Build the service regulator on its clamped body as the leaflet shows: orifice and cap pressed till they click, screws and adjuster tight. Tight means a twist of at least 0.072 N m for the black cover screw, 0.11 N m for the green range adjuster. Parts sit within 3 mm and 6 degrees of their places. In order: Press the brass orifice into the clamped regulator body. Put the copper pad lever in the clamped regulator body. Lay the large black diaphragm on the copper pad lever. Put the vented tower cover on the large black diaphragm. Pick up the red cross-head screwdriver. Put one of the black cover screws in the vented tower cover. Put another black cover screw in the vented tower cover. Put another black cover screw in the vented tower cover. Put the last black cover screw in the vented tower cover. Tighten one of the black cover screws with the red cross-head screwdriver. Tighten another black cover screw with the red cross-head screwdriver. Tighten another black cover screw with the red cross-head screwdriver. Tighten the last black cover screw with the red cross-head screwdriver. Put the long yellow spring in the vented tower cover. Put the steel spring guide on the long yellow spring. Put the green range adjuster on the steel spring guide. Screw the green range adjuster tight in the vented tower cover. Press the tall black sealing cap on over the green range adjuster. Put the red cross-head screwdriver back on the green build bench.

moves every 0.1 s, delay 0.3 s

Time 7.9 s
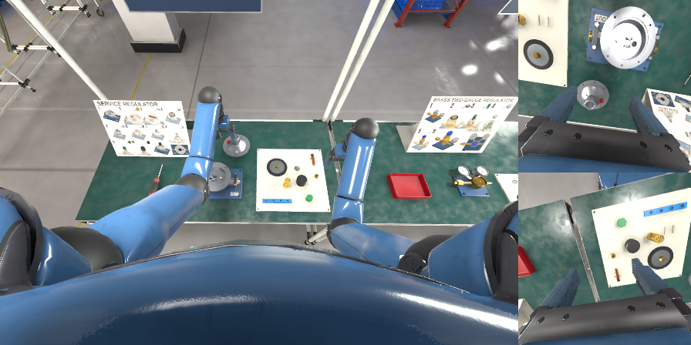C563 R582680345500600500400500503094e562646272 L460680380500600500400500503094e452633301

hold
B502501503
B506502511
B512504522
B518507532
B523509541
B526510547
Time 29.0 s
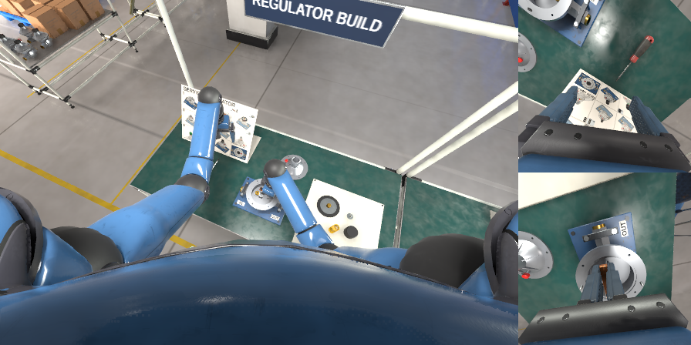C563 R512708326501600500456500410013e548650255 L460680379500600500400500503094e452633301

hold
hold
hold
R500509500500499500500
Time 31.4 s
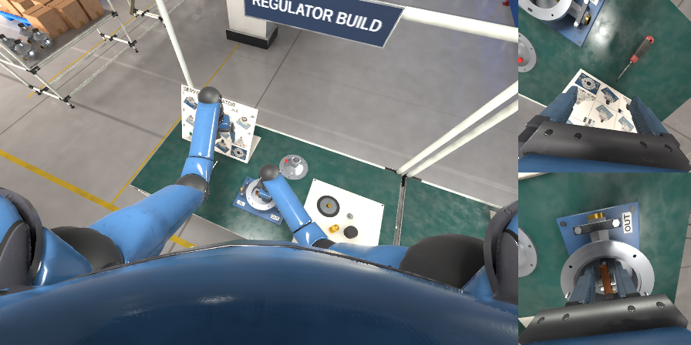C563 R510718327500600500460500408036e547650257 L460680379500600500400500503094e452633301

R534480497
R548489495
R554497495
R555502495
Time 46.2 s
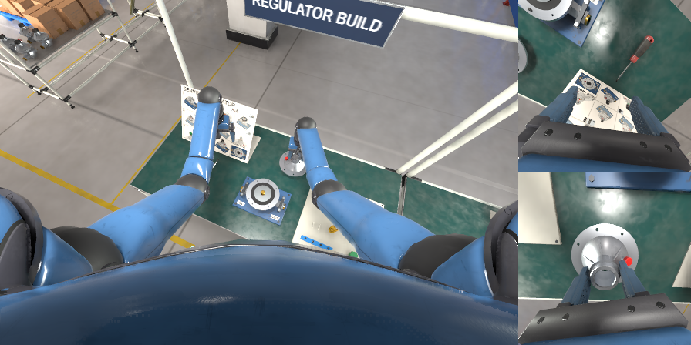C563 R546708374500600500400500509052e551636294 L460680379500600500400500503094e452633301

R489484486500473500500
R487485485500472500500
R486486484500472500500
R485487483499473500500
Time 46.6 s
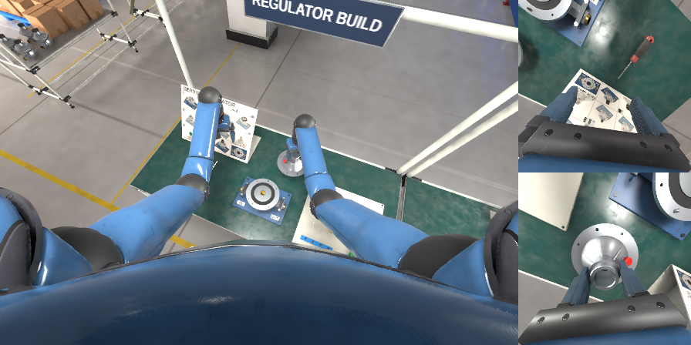C563 R542700369500600500405500468052e549639288 L460680379500600500400500503094e452633301

R484488482499473500500
R484489481500473500500
R483490480500473500500
R483491480500473500500
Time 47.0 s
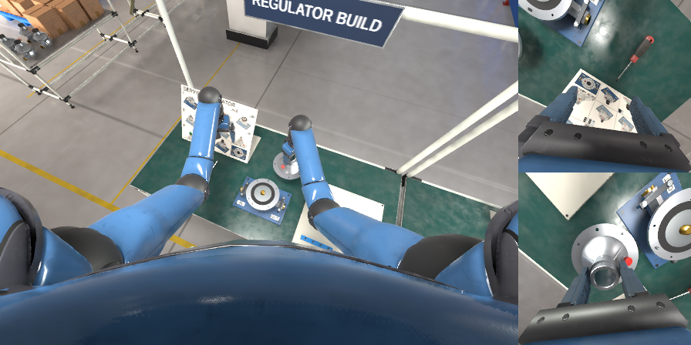C563 R536694362500600500428500431052e548642282 L460680379500600500400500503094e452633301

R483492479500473500500
R482493479500473500500
R482494479500473500500
R482496479499473500500
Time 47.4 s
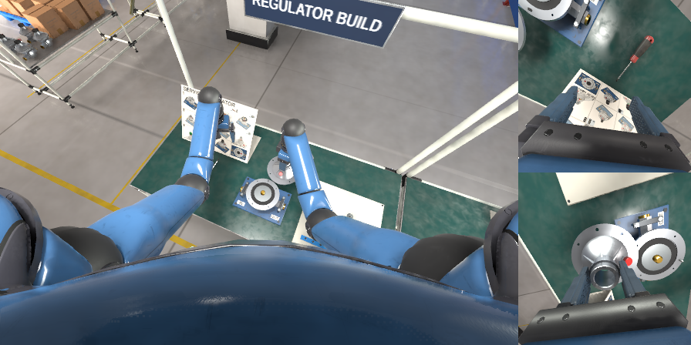C563 R528691353500600501462501407052e546645275 L460680379500600500400500503094e452633301

R482497480499473500500
R482497480500473501500
R483498480500473501500
R484500480500473500500
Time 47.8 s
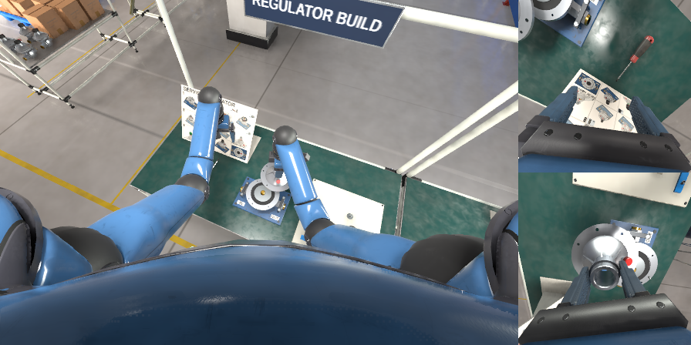C563 R520689344500600500504500400052e545647269 L460680379500600500400500503094e452633301

R484501481500473500500
R484502482500473500500
R485503483500473500500
R486504484500473500500
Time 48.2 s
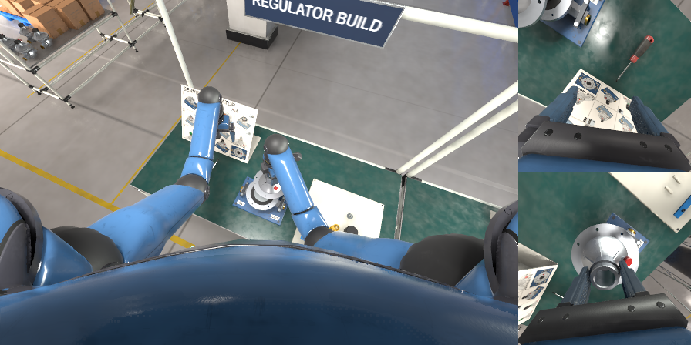C563 R512689335500600500545500411052e545648264 L460680379500600500400500503094e452633301

R488505486500475500500
R491504488500479500500
R494503492500485500500
R496502495500490500500
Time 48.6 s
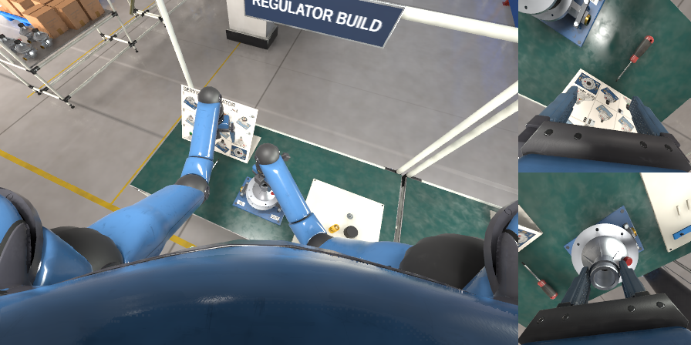C563 R505691327500600500580500440052e545649260 L460680379500600500400500503094e452633301

R498501497499495500500
R499499499
R500498500500500501500
R500499500
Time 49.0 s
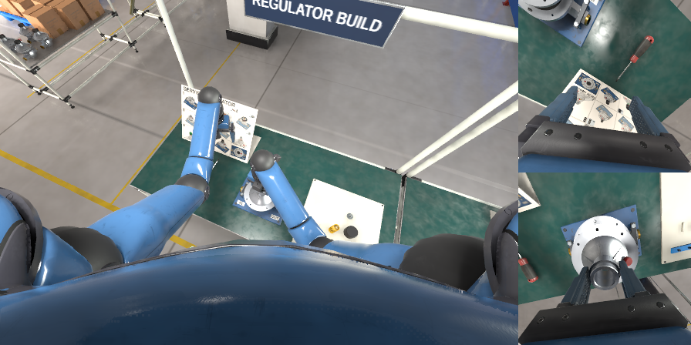C563 R503692325500600500589500454052e545649259 L460680379500600500400500503094e452633301

hold
hold
hold
R503500507500500499500
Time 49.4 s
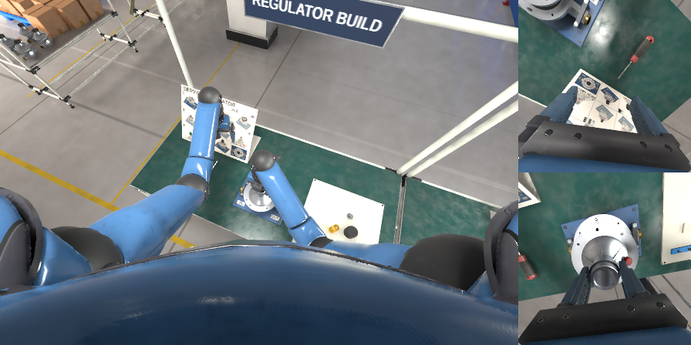C563 R503693325499600500589501455052e545649258 L460680379500600500400500503094e452633301

R506502513
R505505511
R503508506
R501508502
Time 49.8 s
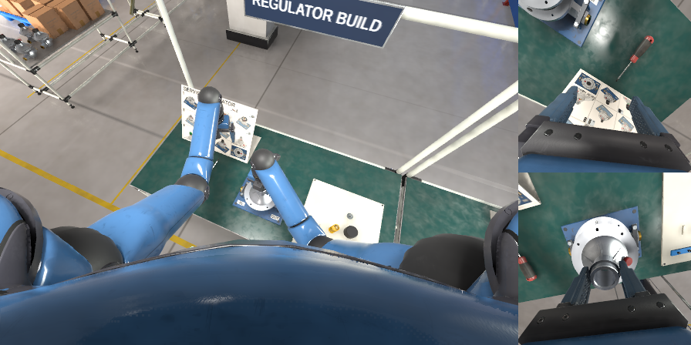C563 R504693328500600500589500455052e544649260 L460680380500600500400500503094e452633301

R500505499
R500505498
R500505499
R500505500
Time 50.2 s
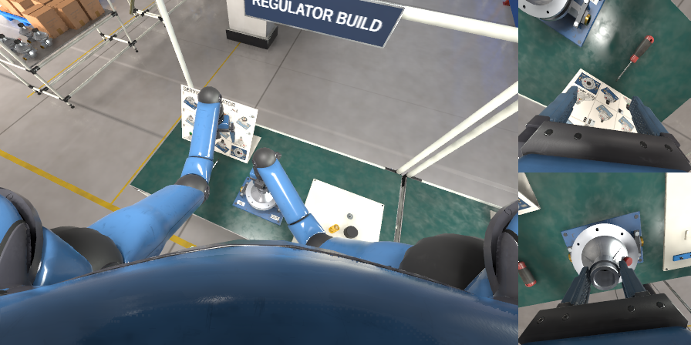C563 R505697329500600500589500455052e544649261 L460680379500600500400500503094e452633301

R500505500
hold
hold
hold
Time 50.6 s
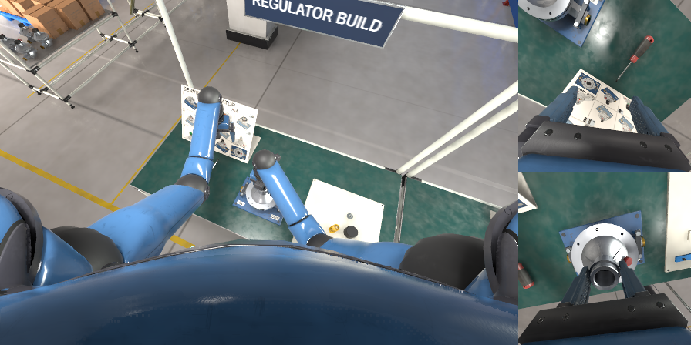C563 R505700329500600500589500455052e544649260 L460680379500600500400500503094e452633301

hold
R500500500500500500516
hold
hold
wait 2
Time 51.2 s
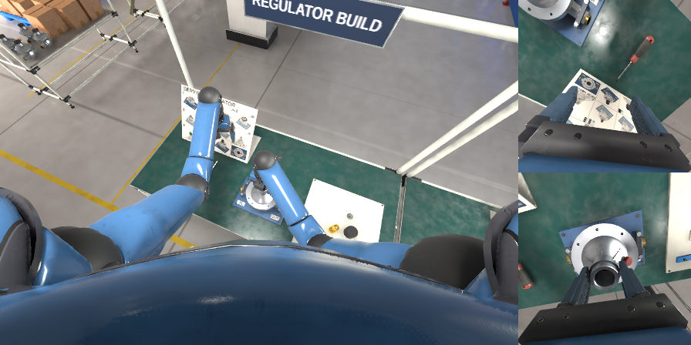C563 R505700330500600500589500455054e544649260 L460680380500600500400500503094e452633301

hold
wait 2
R500489499 L497500498500490500460
R500478499 L493500496500479500460
R502471497501499500500 L490502494500470500460
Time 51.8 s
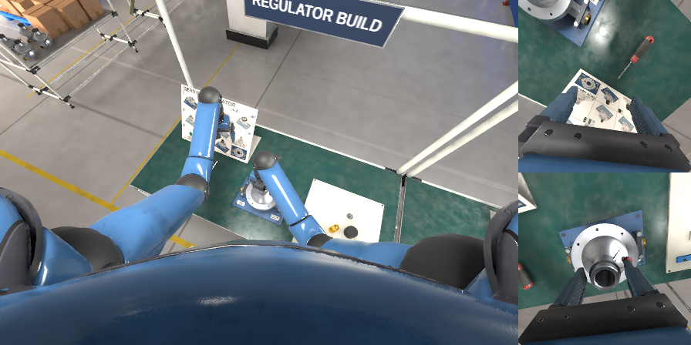C563 R505700329500600500589500455068e544649260 L460680379500600500400500503094e452633301

R505470494502497499500 L488505492499463501500
R507480492502496499500 L487507492499460501460
R507491492502497499500 L486510492500460501500
R505497495 L486513491500460501500
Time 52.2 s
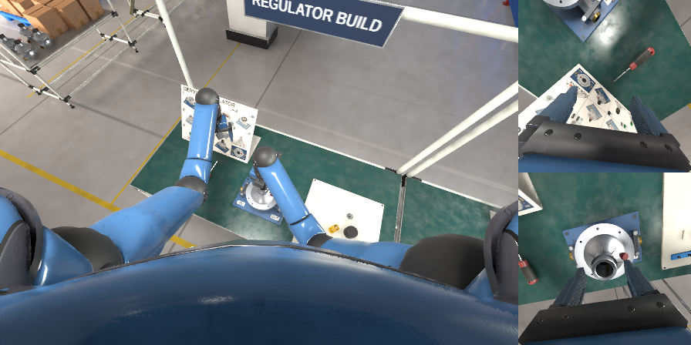C563 R506688328500600502590501457068e545649260 L456681377500600499408499460074e450635299

R502499498500499500500 L486515491500459501500
R500500500 L485518491500459501500
L485521492500460501500
L485523491500460501500
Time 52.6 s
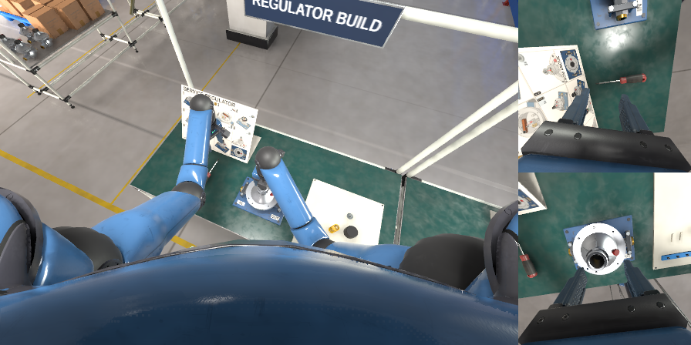C563 R508686326501600504591501459068e546650258 L451685374499600498442498418049e448637295

L485525491500459501500
L486528492500459502500
L487531492500460502500
L488534492500460502500
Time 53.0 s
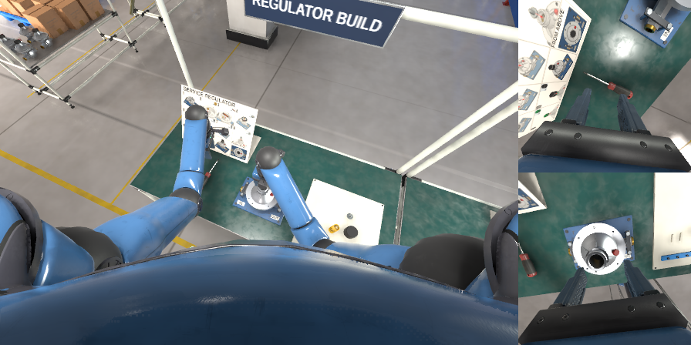C563 R508686326501600503592501460068e546650257 L444695370499600497501497400049e445639291

L488536492500460502500
L489535493501463502500
L491532495501468502500
L494525496501476501500
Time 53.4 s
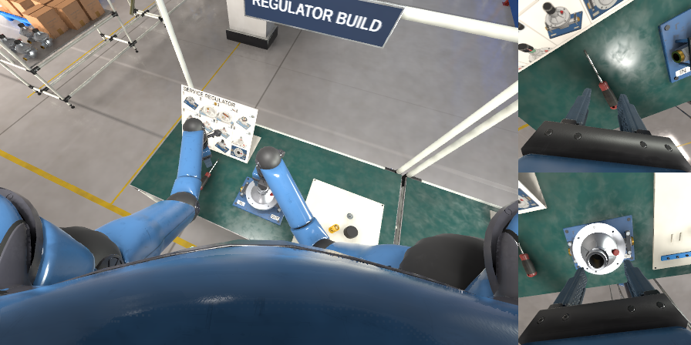C563 R508686326501600503592501460068e546650258 L438710367498600496560498420049e444640290

L496516498501484501500
L498508499500492500500
L500502500500498500500
hold
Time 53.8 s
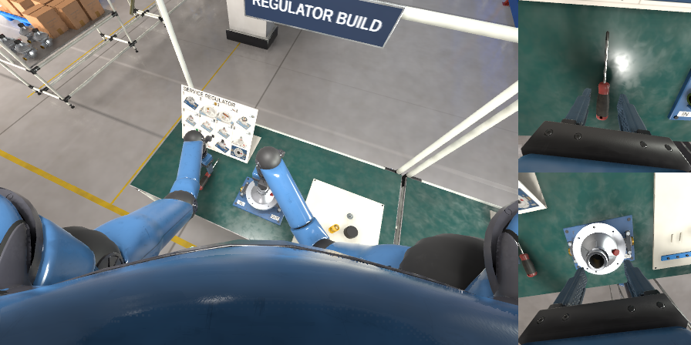C563 R508686326501600503592501460068e546650257 L434723364498600495588500453049e442639292

hold
hold
hold
hold
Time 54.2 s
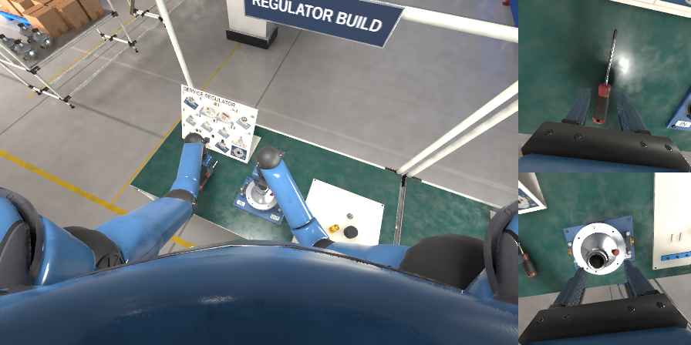C563 R508686326501600503592501460068e546650258 L434724364498600495590500457049e442639292

R500500500
hold
R500500500
hold
R500500500
L499501499500499500500
L499508499500496500500
L498517499500494500500
L498522499500495500500
L499523499500497500500
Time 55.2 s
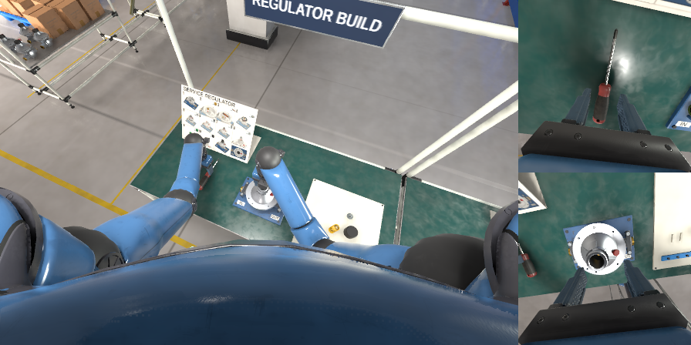C563 R508686326501600503592501460068e546650258 L434727364498600495592500460049e442639293

L500518500
L500511500
L500505500
hold
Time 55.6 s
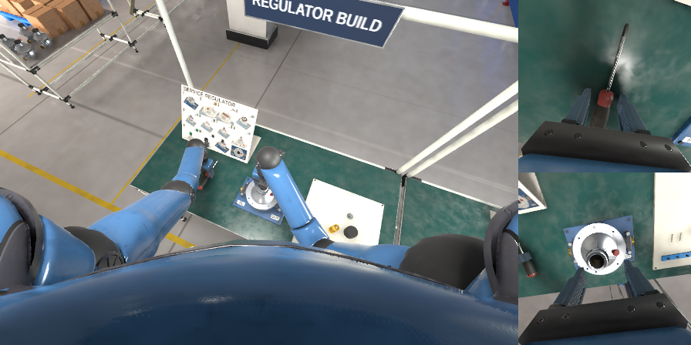C563 R508686326501600503592501460068e546650257 L433735364498600495593500464049e441634299

hold
hold
L501489500
L501478500
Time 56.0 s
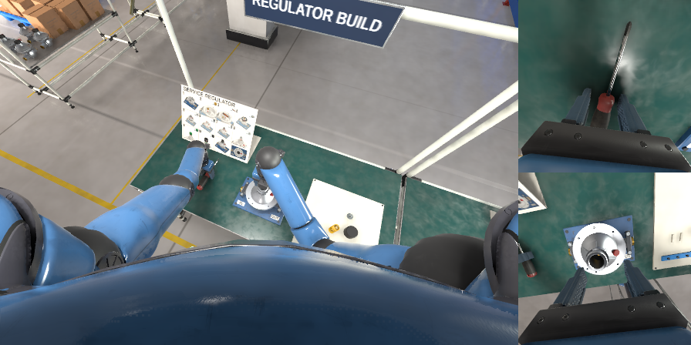C563 R508686326501600503592501460068e546650258 L433737364498600495593500464049e441633301

L500476499500502500500
L500479499500507500500
L500485499500518499500
L499490498500528498500
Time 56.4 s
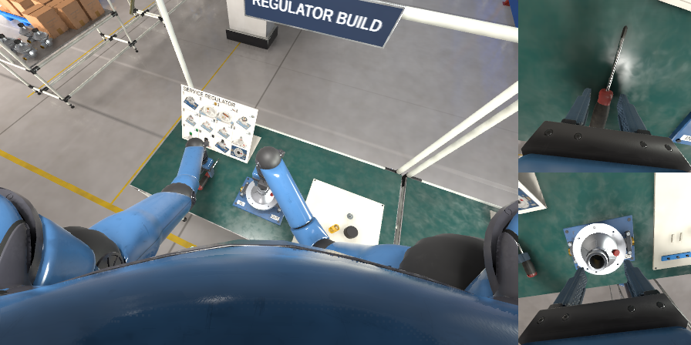C563 R508686326501600503592501460068e546650257 L434729364498600495593500462049e442638294

L498493496501534498500
L498494494501537499500
L497494492501538499500
L497495491501538499500
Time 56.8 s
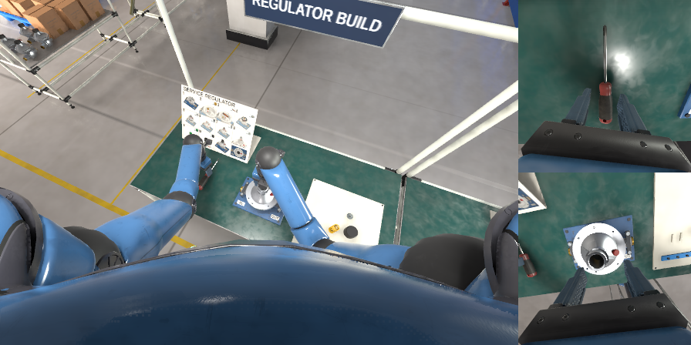C563 R508686326501600503592501460068e546650257 L433724363499600497572499430049e442641289

L496496490500538499500
L496497489500538500500
L496498488501539500500
L495499488501538500500
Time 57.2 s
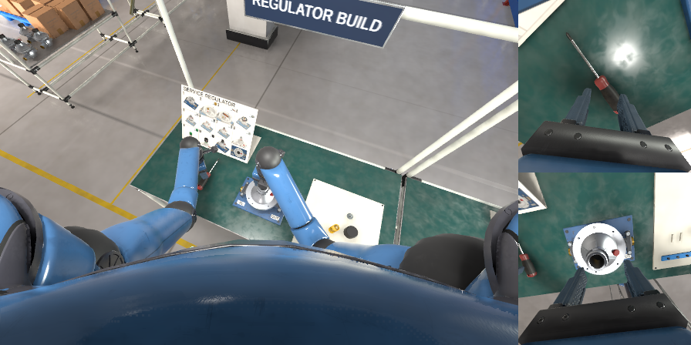C563 R508686326501600503592501460068e546650258 L432722359499600499521499402049e442643283

L495500487501538500500
L495500487501538500500
L495501487501538501500
L496502488501538501500
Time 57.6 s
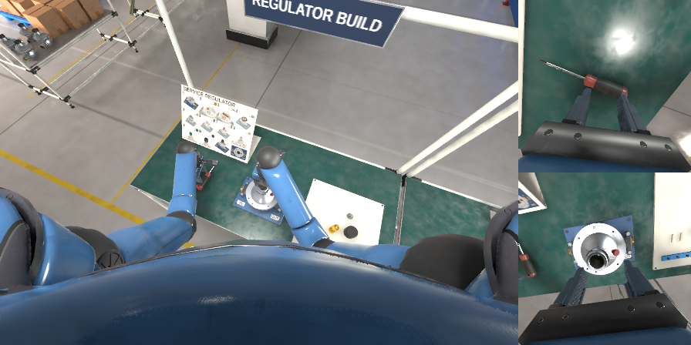C563 R508686326501600503592501460068e546650257 L430721354499600501463501407049e442646276

L496503488500538501500
L496504489501538501500
L497504491501534501500
L497503493501529501500
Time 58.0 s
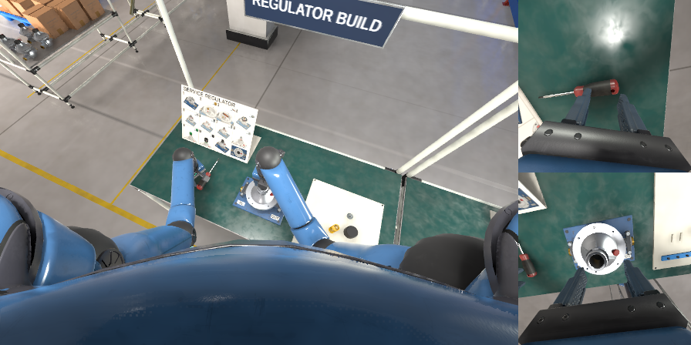C563 R508686326501600503592501460068e546650258 L428722349499600503418501443049e442648270

L498503495500522501500
L499502497500514501500
L500501499500507501500
hold
